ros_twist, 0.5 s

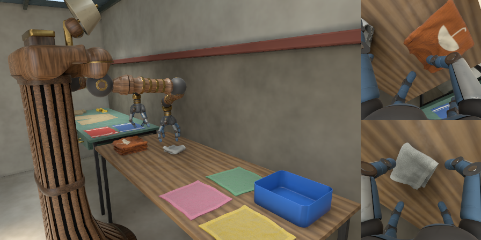R 703 31 109, 3 -5 -100, 4 100 -5, 156, tips 0 -89 179, 86 0 179, 0 87 179, -86 0 178. L 560 251 199, 0 0 -100, -100 0 0, 45, tips 0 32 179, 146 0 158, 0 -32 179, -146 0 157. Base. Camera -379 -1419 649, 62 75 -22, 77 -64 -4

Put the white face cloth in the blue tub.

right_twist: {linear: {x: -0.003, y: 0.011, z: -0.006}, angular: {x: -0.04, y: -0.03, z: -0.21}}
right_gripper: {position: 0.139}
right_thumb: {thumb_x: 0.000, thumb_y: 0.010, thumb_z: 0.000}
right_index: {index_x: -0.012, index_y: 0.000, index_z: 0.000}
right_middle: {middle_x: 0.000, middle_y: -0.014, middle_z: 0.000}
right_ring: {ring_x: 0.012, ring_y: 0.000, ring_z: 0.000}
left_twist: {linear: {x: 0.000, y: 0.000, z: 0.000}, angular: {x: 0.00, y: 0.00, z: 0.00}}
left_gripper: {position: 0.045}
left_thumb: {thumb_x: 0.000, thumb_y: 0.000, thumb_z: 0.000}
left_index: {index_x: 0.000, index_y: 0.000, index_z: 0.000}
left_middle: {middle_x: 0.000, middle_y: 0.000, middle_z: 0.000}
left_ring: {ring_x: 0.000, ring_y: 0.000, ring_z: 0.000}
cmd_vel: {linear: {x: 0.000, y: 0.000}, angular: {z: 0.000}}
